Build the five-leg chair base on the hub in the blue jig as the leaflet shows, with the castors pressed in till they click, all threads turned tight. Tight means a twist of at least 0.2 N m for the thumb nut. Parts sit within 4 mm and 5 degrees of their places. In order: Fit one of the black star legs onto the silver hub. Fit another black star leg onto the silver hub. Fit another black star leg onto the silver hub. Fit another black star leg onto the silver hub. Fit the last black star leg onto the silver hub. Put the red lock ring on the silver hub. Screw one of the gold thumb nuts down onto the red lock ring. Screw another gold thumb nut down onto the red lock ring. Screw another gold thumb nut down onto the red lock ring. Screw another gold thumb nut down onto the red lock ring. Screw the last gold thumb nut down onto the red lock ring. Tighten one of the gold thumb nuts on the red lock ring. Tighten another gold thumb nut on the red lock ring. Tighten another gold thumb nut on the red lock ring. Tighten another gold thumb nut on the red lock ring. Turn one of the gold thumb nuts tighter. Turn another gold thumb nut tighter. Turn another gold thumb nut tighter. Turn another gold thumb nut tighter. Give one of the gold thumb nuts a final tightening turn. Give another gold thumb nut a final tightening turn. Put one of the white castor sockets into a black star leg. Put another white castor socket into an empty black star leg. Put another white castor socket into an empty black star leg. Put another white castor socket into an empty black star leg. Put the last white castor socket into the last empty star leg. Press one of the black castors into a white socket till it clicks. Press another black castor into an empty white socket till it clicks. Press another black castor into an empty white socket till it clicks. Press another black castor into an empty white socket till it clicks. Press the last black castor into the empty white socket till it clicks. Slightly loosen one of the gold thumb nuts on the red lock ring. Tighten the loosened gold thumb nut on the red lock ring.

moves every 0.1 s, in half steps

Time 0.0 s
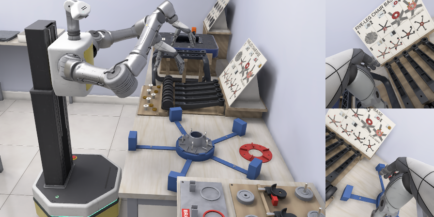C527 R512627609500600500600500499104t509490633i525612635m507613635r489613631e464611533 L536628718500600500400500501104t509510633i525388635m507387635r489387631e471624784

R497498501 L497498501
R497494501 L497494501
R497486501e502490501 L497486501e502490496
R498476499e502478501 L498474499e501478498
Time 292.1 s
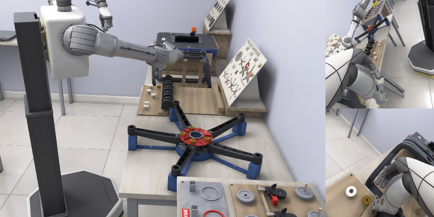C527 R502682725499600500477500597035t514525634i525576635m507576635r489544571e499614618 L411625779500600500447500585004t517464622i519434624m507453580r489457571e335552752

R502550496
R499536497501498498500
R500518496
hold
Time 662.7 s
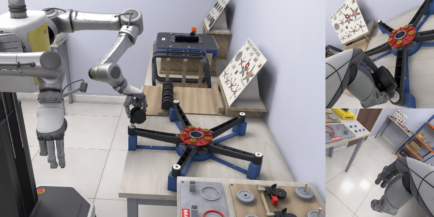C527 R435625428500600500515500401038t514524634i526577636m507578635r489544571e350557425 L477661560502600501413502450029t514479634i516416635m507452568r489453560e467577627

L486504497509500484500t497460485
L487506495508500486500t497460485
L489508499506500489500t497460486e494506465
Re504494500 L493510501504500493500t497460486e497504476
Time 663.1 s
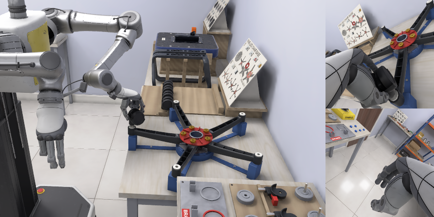C527 R435625428500600500515500401038t514524634i526577636m507578635r489544571e350558425 L476663559512599507414513450029t514479634i516416635m507452568r489453560e467578620

L495510502503500495500t497460486
L497510501t497460485
L497514501t497460485
L497516501t497460486
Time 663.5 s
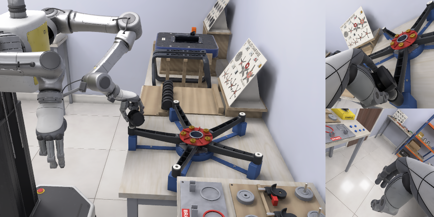C527 R435625428500600500515500401038t514524634i526577636m507578635r489544571e351557425 L475665559514599508415516451028t514478633i516416635m507452568r489453560e466579618

L499518502t496461486
Lt496461486i506540487
Lt504461487i506539488
Lt504461487
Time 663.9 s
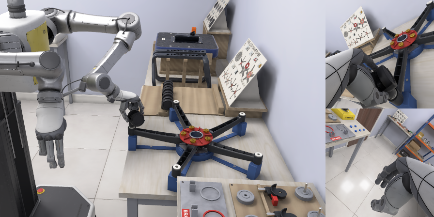C527 R435625428500600500515500401038t514524634i526577636m507578635r489544571e351557425 L475665559514599508415516451028t514478633i518416635m507451568r489453560e466580618

Lt504461487
Lt504461487
L499512502t504461487
L499504502t504461487
L500496500t504461487
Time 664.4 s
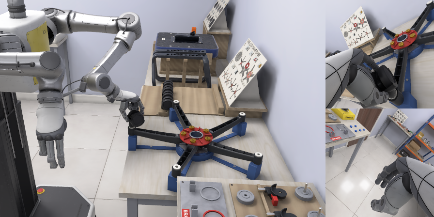C527 R435625428500600500515500401038t514524634i526577636m507578635r489544571e351557425 L475665559514599508414516451028t514478633i520416636m507451568r489453560e466579618

L500492500t504461487
L499488502t504460486i501538488
Lt504459486
Lt504459486
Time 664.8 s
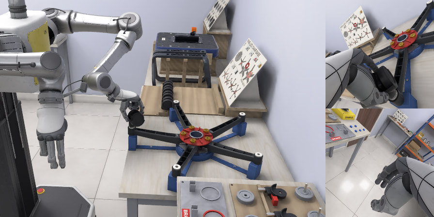C527 R435625428500600500515500401038t514524634i526577636m507578635r489544571e350557425 L475664559514599508414516451029t514479634i515417635m507451568r489453560e466579618

L497490501t504459486
Lt504459486
Lt502474493i504523495
L497494501t500495500i501504500
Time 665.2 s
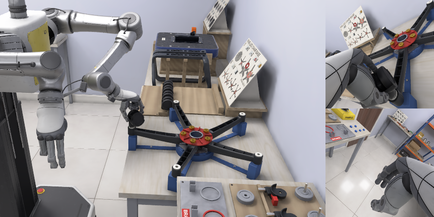C527 R435625428500600500515500401038t514524634i526577636m507578635r489544571e350557425 L475664559513599508414516451029t514479634i515417635m507451568r489453560e467579618

Lt500501500i500499500
hold
Li499500500
Lt500501500i499500500
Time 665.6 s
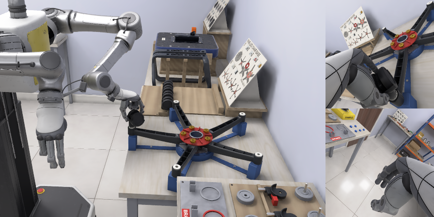C527 R435625428500600500515500401038t514524634i526577636m507578635r489544571e350557425 L475664559514599508415516451032t513481634i514414635m507451568r489453560e466579618

Lt500504500i500497500
Lt498509500i501493500m500501505r500502504
L496490503t498510500i502489500m500502508r500503507
L496470503t498510500i501489500m500501509r500502508
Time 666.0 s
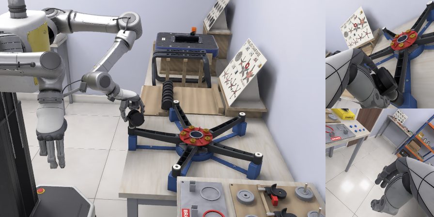C527 R435625428500600500515500401038t514524634i526577636m507578635r489544571e350557425 L475663559514599508415516451043t512489634i515407636m507453572r489455564e466578618

L500448509t499508500i501492500m500500507r500501506e501460514
L505428521500502500500i500497500r500500504e499442527
L509426542500504500500t500502500i501501500m500500503
L516446570499506502500r500500502
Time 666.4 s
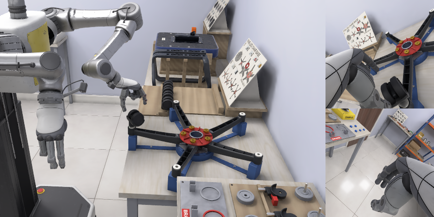C527 R435625428500600500515500401038t514524634i526577636m507578635r489544571e350557425 L476650563514599507414516452053t511496634i516400636m507453579r489456570e466568625

L524468593499510502500i500502500
L526490606502512501500e491476612
L528498607502510501500e484480608
L528498607500510500500e475486612
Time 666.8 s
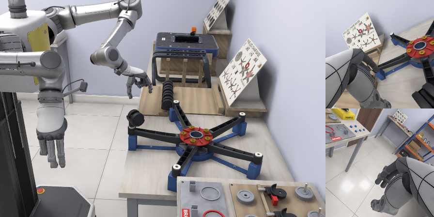C527 R435625428500600500515500401038t514524634i526577636m507578635r489544571e351557425 L482646584514599506410515459052t511496634i516402636m507453580r489456571e464562649

L526498606500512500500e467490619
L526498606500512500500e458492618
L526498606500512500500e449494618
L526500606498510499500e441494611
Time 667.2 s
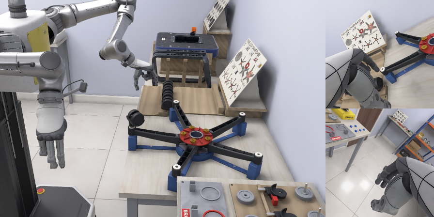C527 R435625428500600500515500401038t514524634i526577636m507578635r489544571e350557425 L488646606514599505407515467052t511496634i516402636m507453580r489456571e455560675

L528498607498510499500e433494605
L528498607500512500500e428494597
L525498608500512500500e424496588
L526498606500510500500e421498585
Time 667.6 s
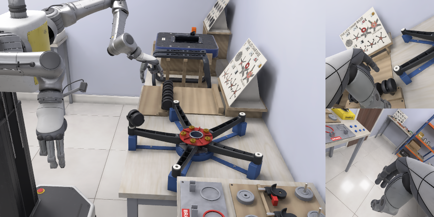C527 R435625428500600500515500401038t514524634i526577636m507578635r489544571e350557425 L494646629514599504404514476052t511496634i516402636m507453580r489456571e439558696

L528498607498510499500e421498573
L528500607498512499500e422498562
L526500606498512499500e428500552
L528498607500510500500e431496547
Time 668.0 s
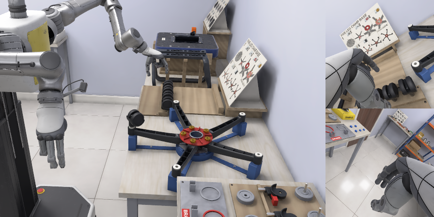C527 R435625428500600500515500401038t514524634i526577636m507578635r489544571e350557425 L500646649514599503402514483052t511496634i516402636m507453580r489456571e423558710

L526498606500510500500e439496537
L526498606498512499500e449502527
L528498607498512499500e455500523
L528498607500510500500e466500516
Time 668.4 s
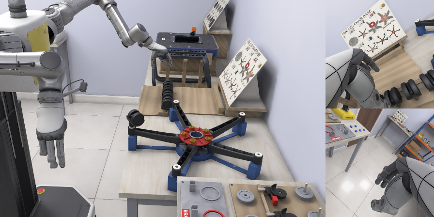C527 R435625428500600500515500401038t514524634i526577636m507578635r489544571e350557425 L507646674513599501401513493052t511496634i516402636m507453580r489456571e411557717

L527500604501510498500e479500509
L525504600501510498500
L523514590500510500500
L518536571500508500500
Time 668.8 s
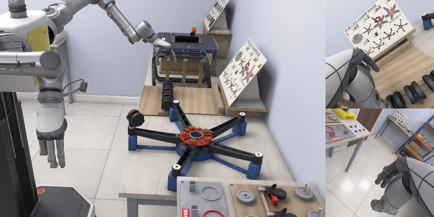C527 R435625428500600500515500401038t514524634i526577636m507578635r489544571e351557425 L513648696513599500401513501052t511496634i516402636m507453580r489456571e408557718

L512554545
L504562523
L500560509499500497500
L499558502
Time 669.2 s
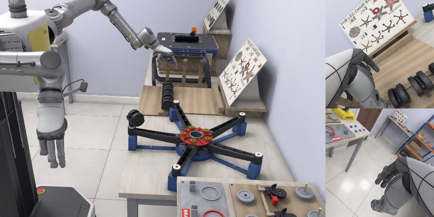C527 R435625428500600500515500401038t514524634i526577636m507578635r489544571e350557425 L515661702513599500401513503052t511496634i516402636m507453580r489456571e410568720

L497554501
L497542501
L498530499
hold
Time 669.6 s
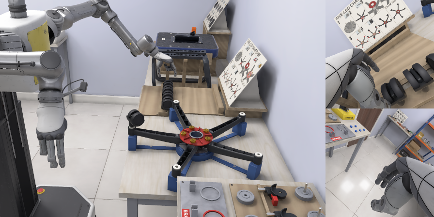C527 R435625428500600500515500401038t514524634i526577636m507578635r489544571e350557425 L515670702514599499401514503052t511496634i516402636m507453580r489456571e411577720

hold
hold
hold
hold
L497500501
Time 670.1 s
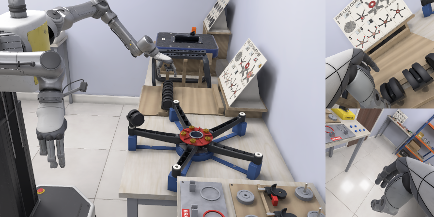C527 R435625428500600500515500401038t514524634i526577636m507578635r489544571e350557425 L515671702514599499401514503052t511496634i516402636m507453580r489456571e410577720

L498500499
hold
hold
L497512501
L497528501500502500500
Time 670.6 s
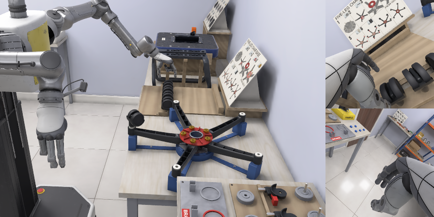C527 R435625428500600500515500401038t514524634i526577636m507578635r489544571e351557425 L515671702514599499401514503052t511496634i516402636m507453580r489456571e411578720

L499538502
L499540502
L497538501500500500500
L497536501
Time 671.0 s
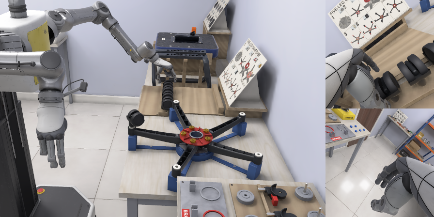C527 R435625428500600500515500401038t514524634i526577636m507578635r489544571e350557425 L515680702514599499401514504052t511496634i516402636m507453580r489456571e411586720

L497530501
L498522499
L498512499
hold
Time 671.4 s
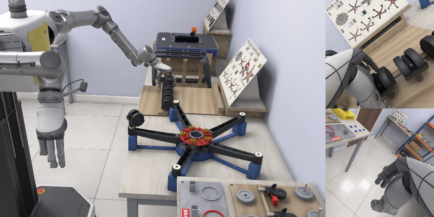C527 R435625428500600500515500401038t514524634i526577636m507578635r489544571e350557425 L515686702514599499401514503052t511496634i516402636m507453580r489456571e412591720

hold
Lm499500501
hold
Lt500496500i500504500m500500501
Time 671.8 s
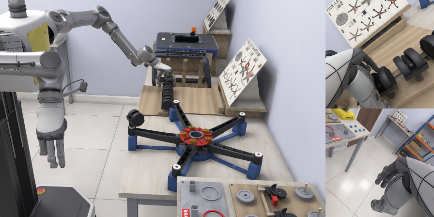C527 R435625428500600500515500401038t514524634i526577636m507578635r489544571e351557425 L515686702514599499401514503052t511496634i516402636m506453580r489456571e412591720

hold
Li500504500
Lt500496500i500504500
Li500504500
Lt500497500i500499500
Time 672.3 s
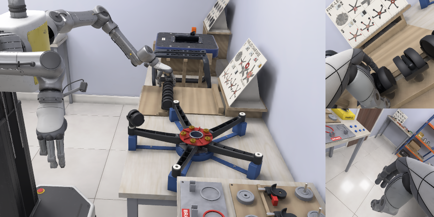C527 R435625428500600500515500401038t514524634i526577636m507578635r489544571e351557425 L515686702514599499401514503044t512491634i516407635m507453580r489456571e412591720

Lt500497500i500499500
hold
Lt500498500
Lt500498500
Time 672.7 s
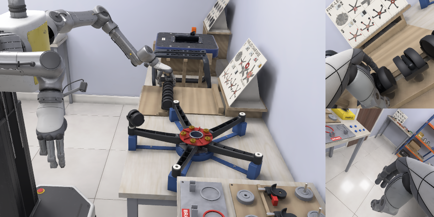C527 R435625428500600500515500401038t514524634i526577636m507578635r489544571e351557425 L515686702514599499401514504042t512487634i516406635m507453580r489456571e412591720

hold
Lt500498500
Lt500498500
hold
hold
Lt500499500
Lt500499500
hold
Lt500499500
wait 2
Lt500495499i501508500m500500499r500500499
Lt501481497i502523498m500500497r500500497
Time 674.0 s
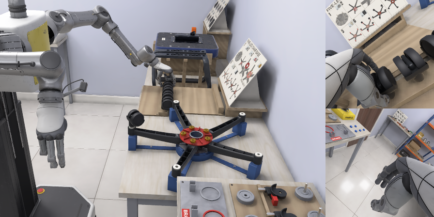C527 R435625428500600500515500401038t514524634i526577636m507578635r489544571e351557425 L515686702514599499401514504035t513483634i517409636m507453579r489456571e412591720

Lt502467492i503537494m500500497
Lt503465490i504535491m500500497r500500497
L497496501t504461488i504537489m500500497r500500497
L497478501t504459487i504538488m500500497r500500497
